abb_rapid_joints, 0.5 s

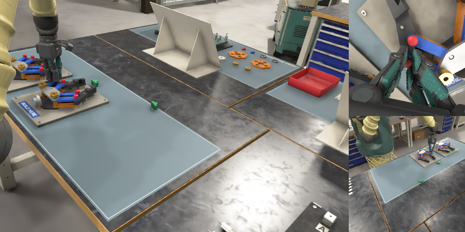R joints 142 -2 16 105 -13 -38 117, 722 -68 74, 1 0 -100, -100 5 -1, 11. Torso joints 562. Base. Camera -342 -632 648, 84 5 -54, 12 -99 9
MoveAbsJ [142.1,-2.1,15.8,104.7,-13.4,-38.5,117.2], vmax, fine, tool0;
g_MoveTo 10.8;
Set_torso [561.5];
Set_base [0.0,0.0,0.0];

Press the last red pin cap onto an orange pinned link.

MoveAbsJ [140.9,-2.5,15.4,104.6,-13.3,-37.3,117.1], vmax, fine, tool0;
g_MoveTo 0.0;
